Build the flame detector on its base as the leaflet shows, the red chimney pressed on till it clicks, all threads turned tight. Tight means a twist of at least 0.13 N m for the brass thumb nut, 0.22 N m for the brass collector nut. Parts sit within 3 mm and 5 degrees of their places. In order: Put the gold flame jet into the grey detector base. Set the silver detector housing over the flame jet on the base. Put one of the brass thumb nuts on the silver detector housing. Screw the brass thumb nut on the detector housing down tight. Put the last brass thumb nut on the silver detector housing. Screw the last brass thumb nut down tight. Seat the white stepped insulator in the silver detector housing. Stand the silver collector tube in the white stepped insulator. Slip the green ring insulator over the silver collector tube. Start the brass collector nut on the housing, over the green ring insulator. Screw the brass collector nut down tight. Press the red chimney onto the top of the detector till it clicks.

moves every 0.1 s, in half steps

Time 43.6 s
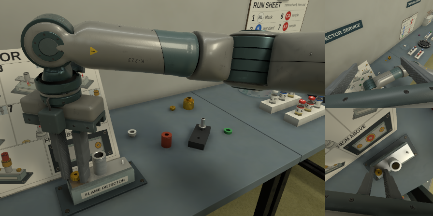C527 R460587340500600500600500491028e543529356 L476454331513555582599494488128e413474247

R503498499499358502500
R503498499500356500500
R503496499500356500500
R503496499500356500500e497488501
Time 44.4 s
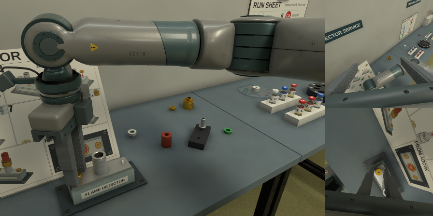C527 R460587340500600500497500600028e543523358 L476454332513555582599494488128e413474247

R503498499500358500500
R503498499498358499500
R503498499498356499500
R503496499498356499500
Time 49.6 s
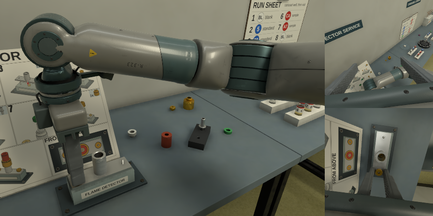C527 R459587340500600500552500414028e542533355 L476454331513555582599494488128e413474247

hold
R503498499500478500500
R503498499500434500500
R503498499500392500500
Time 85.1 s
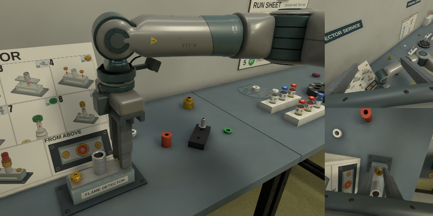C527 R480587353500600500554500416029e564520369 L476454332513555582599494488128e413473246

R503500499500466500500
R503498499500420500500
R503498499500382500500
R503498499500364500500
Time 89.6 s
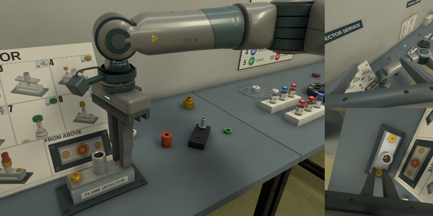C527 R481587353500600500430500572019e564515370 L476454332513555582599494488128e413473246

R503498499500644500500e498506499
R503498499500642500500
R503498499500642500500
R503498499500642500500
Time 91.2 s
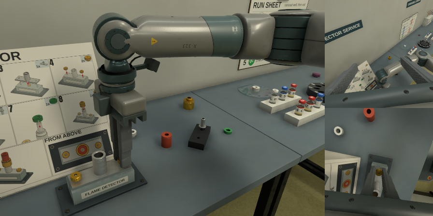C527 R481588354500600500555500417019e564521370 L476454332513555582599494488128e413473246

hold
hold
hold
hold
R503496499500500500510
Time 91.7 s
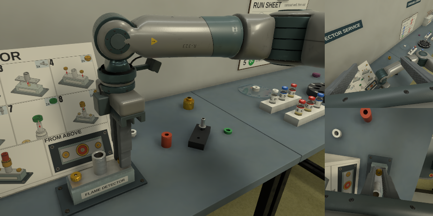C527 R481587354500600500553500415023e564521370 L476454332513555582599494488128e413473246

hold
hold
hold
R501500498500486500500
R501500498500444500500
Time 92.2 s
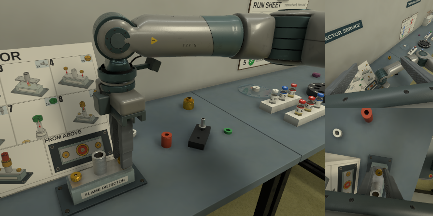C527 R481587354500600500557500418029e564521370 L476454332513555582599494488128e413473246

R501498498500400500500
R501498498500370500500
R503498499500360500500
R504498497499358502500
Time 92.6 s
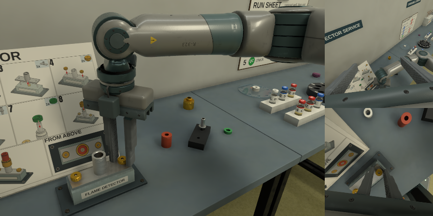C527 R481587354501600500597500478029e564519370 L476454332513555582599494488128e413473246

R504498497499358502500
R501498498499358502500
R501498498500358500500
R503498499500358500500
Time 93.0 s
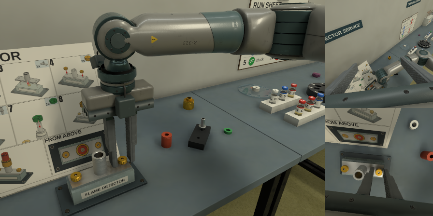C527 R481587353500600500582500558029e564518370 L476454332513555582599494488128e413473246

R503498499500356500500e496486500
R503498499500356500500
R501496498499358502500
R501498498499358502500
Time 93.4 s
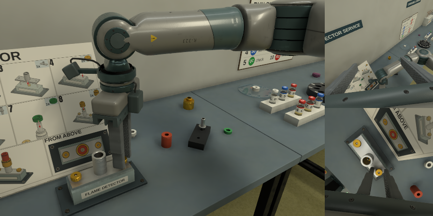C527 R481587353500600500511500599029e564515370 L476454332513555582599494488128e413474246

R503498499499358502500
R503498499500356500500
R503498499500358500500
R501498498500358500500
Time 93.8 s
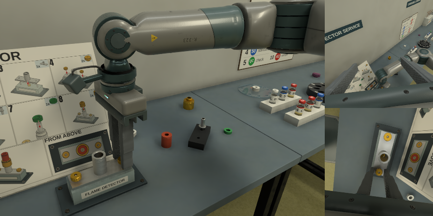C527 R481587353500600500433500574029e564515370 L476454332513555582599494488128e413473246

R501498498500358500500
R501498498500356500500
R503498499500356500500
R503498499500358500500
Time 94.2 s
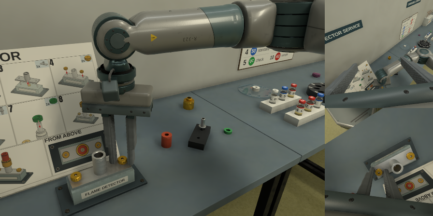C527 R481587353500600500400500498029e564514370 L476454332513555582599494488128e413473246

R503498499500358500500
R503498499500358500500
R503498499500358500500
R503498499500358500500
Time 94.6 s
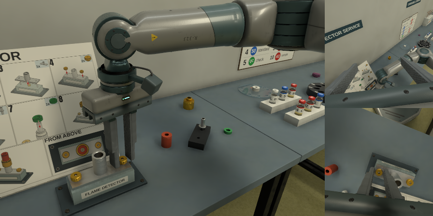C527 R481587354500600500435500424029e564513370 L476454332513555582599494488128e413473246

R501498498500370500500
R501498498500412500500
R501498498500458500471
R503498499500488500500
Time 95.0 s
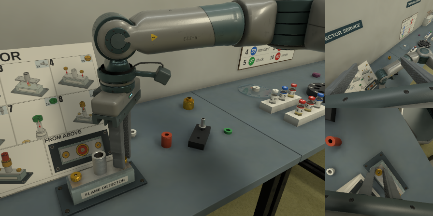C527 R481587353500600500478500403019e564513370 L476454332513555582599494488128e413473246

hold
hold
R503498499500514500500
R503498499500556500500e498498499
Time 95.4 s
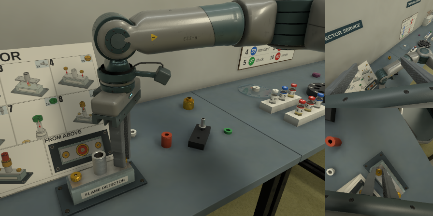C527 R481587353500600500474500403019e564513370 L476454332513555582599494488128e413473246

R503498499500600500500
R503498499500630500500
R503498499500640500500
R503498499500642500500
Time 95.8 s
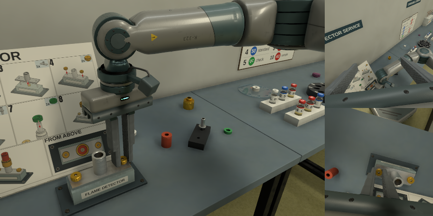C527 R481587353500600500416500446019e564513370 L476454332513555582599494488128e413473246

R503498499500644500500
R503498499500644500500
R503498499500642500500
R503498499500642500500
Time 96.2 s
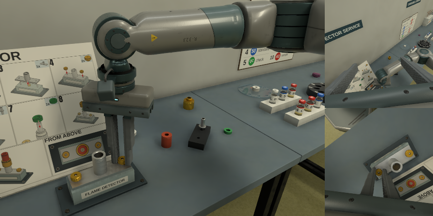C527 R481587353500600500404500527019e564514370 L476454332513555582599494488128e413473246

R503498499500642500500e498504499
R503498499500644500500
R503498499500644500500
R503498499500644500500
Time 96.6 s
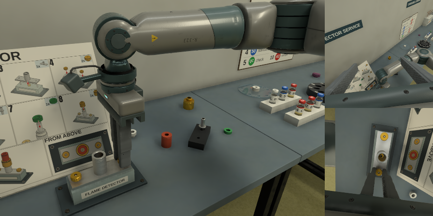C527 R481587353500600500457500590019e564515370 L476454332513555582599494488128e413474246

R503498499500642500500
R503498499500642500500
R503498499500642500500
R503498499500644500500
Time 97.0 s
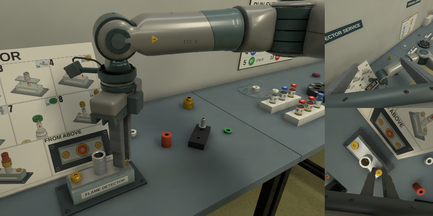C527 R481587354500600500539500592019e564516370 L476454332513555582599494488128e413473246

R503498499500644500500e496506498
R503496499500644500500
R503496499500642500500
R503496499500642500500
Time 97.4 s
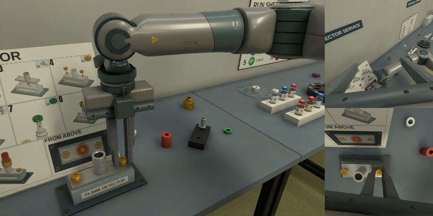C527 R481587354500600500595500532019e564517370 L476454332513555582599494488128e413474246

R503496499500642500500
R503496499500642500500
R503496499500644500500
R503496499500644500500
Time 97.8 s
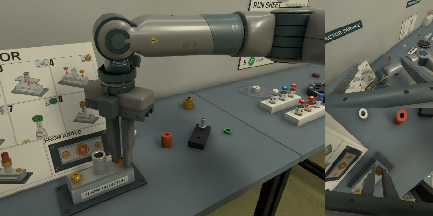C527 R481588354500600500587500450019e564519370 L476454332513555582599494488128e413473246

R503496499500630500500
R503496499500586500500
R503496499500542500500
hold
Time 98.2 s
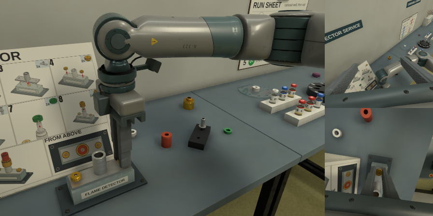C527 R481588354500600500553500415019e564521370 L476454332513555582599494488128e413473246

hold
hold
hold
R503496499500500500510
hold
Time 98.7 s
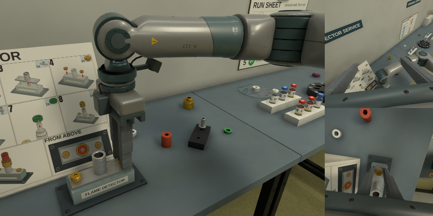C527 R481587354500600500553500415029e564521370 L476454332513555582599494488128e413473246

R503498499500498500500
R501500498500466500500e494490499
R501500498500420500500
R501498498500380500500
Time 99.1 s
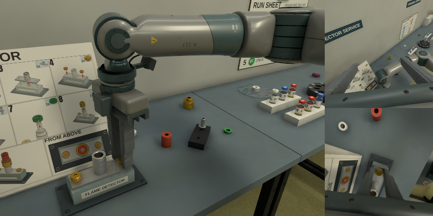C527 R481587354500600500573500432029e564520370 L476454332513555582599494488128e413473246

R504498497500362500500
R504498497500356500500
R503498499500356500500
R501498498500356500500
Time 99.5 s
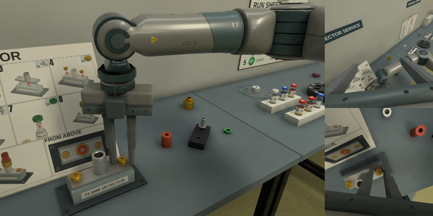C527 R481587354500600500600500510029e564518370 L476454332513555582599494488128e413473246

R501498498499356502500
R501498498499356502500
R503498499499356502500
R503498499500354500500
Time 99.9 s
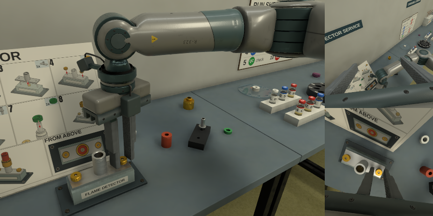C527 R481587354500600500558500581029e564517370 L476454332513555582599494488128e413473246

R503498499500354500500
R501498498500356500500
R501498498500356500500
R503498499500356500500
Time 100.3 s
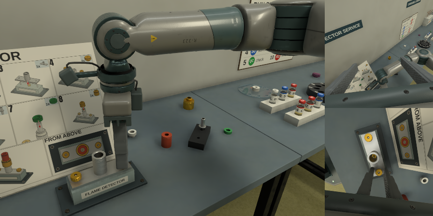C527 R481587353500600500476500597029e564515370 L476454332513555582599494488128e413473246

R503498499500356500500
R503496499500356500500
R501496498500356500500
R501498498500354500500
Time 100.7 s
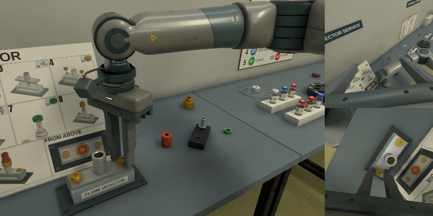C527 R481587354500600500411500546029e564514370 L476454332513555582599494488128e413473246

R501498498500354500500
R503498499500354500500
R503498499500358500500
R503498499498390499500
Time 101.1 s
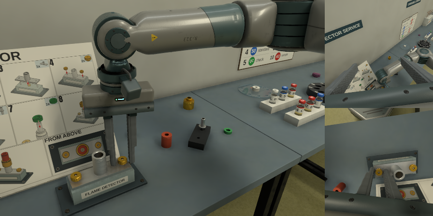C527 R481587354500600500407500463029e564513370 L476454332513555582599494488128e413473246

R503498499498436499471
hold
hold
hold
R503498499502502501500
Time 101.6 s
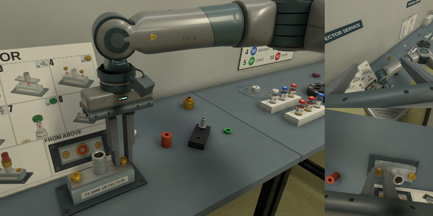C527 R481587354500600500415500447019e564513370 L476454332513555582599494488128e413473246

R503498499502534501500
R503498499500580500500e498500499
R503498499500618500500
R503498499500636500500
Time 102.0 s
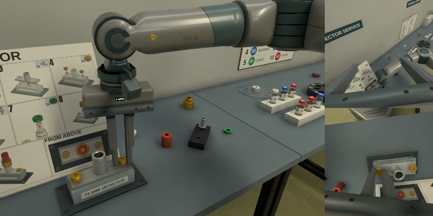C527 R481587354500600500402500481018e564513370 L476454332513555582599494488128e413473246

R503498499500640500500
R503498499500640500500
R503498499500642500500
R503498499500642500500
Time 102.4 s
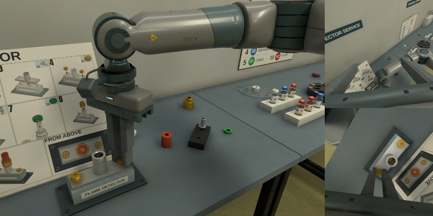C527 R481587354500600500419500559018e564514370 L476454332513555582599494488128e413473246

R503498499500642500500
R503498499500642500500e498504499
R503498499500642500500
R503498499500642500500
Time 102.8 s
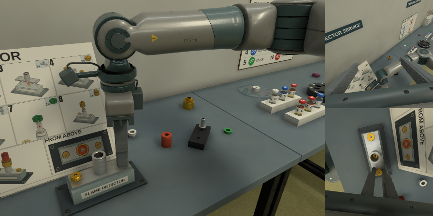C527 R481587353500600500491500600018e564515370 L476454332513555582599494488128e413473246

R503498499500642500500
R503498499500642500500
R503498499500642500500
R503498499500642500500
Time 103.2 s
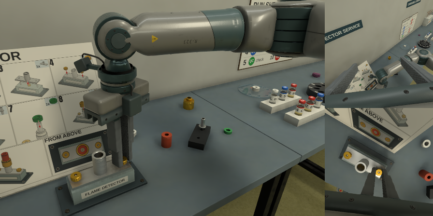C527 R481587353500600500568500573018e564517370 L476454332513555582599494488128e413473246

R503498499500642500500
R503498499500640500500
R503498499500608500500
R503498499500564500500
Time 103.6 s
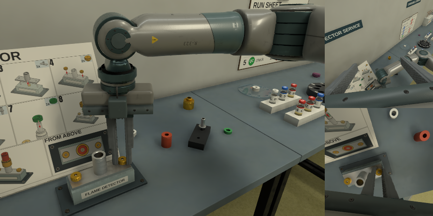C527 R481587354500600500600500503018e564518370 L476454332513555582599494488128e413473246

hold
hold
hold
R503498499500502500513
hold
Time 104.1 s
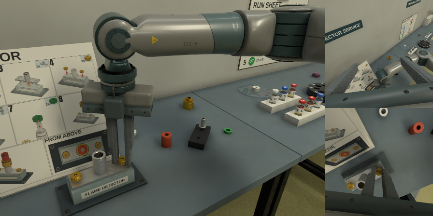C527 R481587354500600500600500493018e564519370 L476454332513555582599494488128e413473246

hold
hold
hold
hold
hold
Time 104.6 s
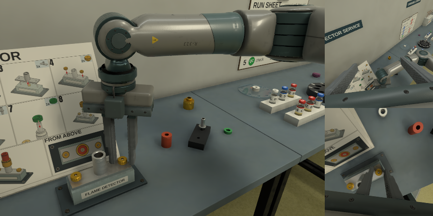C527 R481587354500600500600500492031e564519370 L476454332513555582599494488128e413473246

R501484498
R503466499
R515442515512486499500e510454507
R536428539527466500500
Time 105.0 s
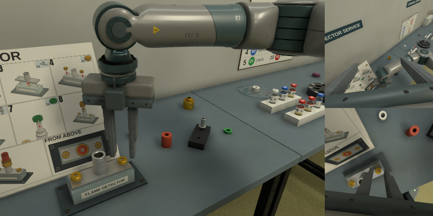C527 R482581355500600503600500496031e565516370 L476454332513555582599494488128e413473246

R549452575546442504500
R548496606558424510518
R524532630561420516500
R493542643555424520500
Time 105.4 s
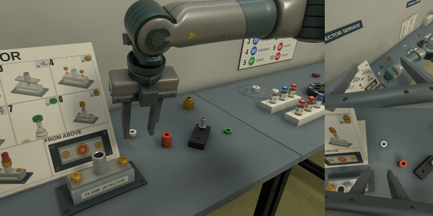C527 R488581373486594532593501538049e577510374 L476454331513555582599494488128e413474246

R466538647547432522500e572532513
R451534641540440523500e563538508
R455534612530454520500e547536504
R469538572518470516500e527538500
